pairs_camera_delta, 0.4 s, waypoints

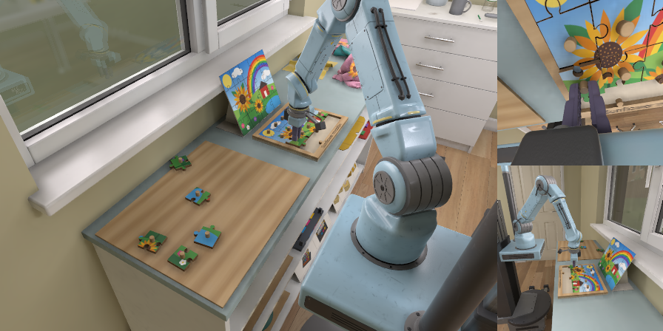R 156 -96 1162, -1 78 63, 58 -51 64, 11. Base. Camera 1504, 0 -77 -63

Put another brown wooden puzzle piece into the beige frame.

position x=+0 y=+6 z=+5 grip=-4 | base forward=+0 left=+0 turn_left=+0.0
